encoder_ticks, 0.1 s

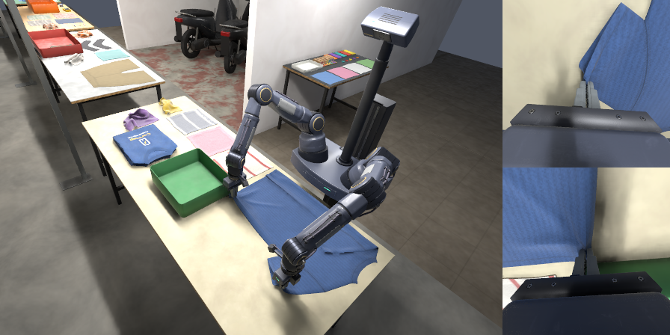R joints 11 54 5 90 -39 40 -68, 517 -244 42, 0 0 -100, 100 0 0, 3. L joints 11 72 11 48 -34 62 -81, 652 247 45, 0 0 -100, -100 1 0, 2. Torso joints 585. Base. Camera 1135 508 1045, -53 -55 -64, -76 64 8
2175,2660,2102,3070,1608,2503,1279,3,2169,2865,2170,2594,1658,2755,1127,2,585,0,0,2048

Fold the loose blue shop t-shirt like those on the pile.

2171,2642,2096,3095,1599,2477,1291,0,2168,2820,2169,2654,1656,2733,1143,0,585,0,0,2048
